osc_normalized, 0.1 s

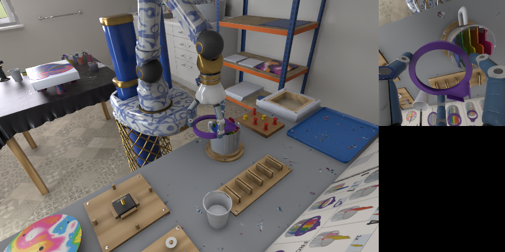R 446 -12 160, 0 0 -100, 75 67 0, 112, tips 0 -67 148, 55 30 147, -55 30 147. Camera 887 -426 570, -66 49 -56, 63 77 -7

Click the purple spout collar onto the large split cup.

[-0.005, 0.071, 0.003, 0.001, -0.006, -0.114, -0.37, 0.000, 0.000, 0.000, 0.000, 0.000, 0.000, 0.000, 0.000, 0.000]
